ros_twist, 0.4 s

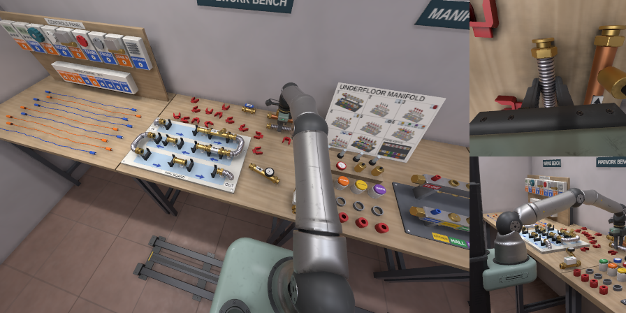R 749 125 18, 0 0 -100, 100 4 0, 25. Base. Camera 3 170 708, 57 16 -81, 27 -96 0

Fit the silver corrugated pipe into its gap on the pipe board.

twist: {linear: {x: -0.001, y: 0.000, z: 0.025}, angular: {x: 0.00, y: 0.00, z: 0.00}}
gripper: {position: 0.000}
cmd_vel: {linear: {x: 0.000, y: 0.000}, angular: {z: 0.000}}
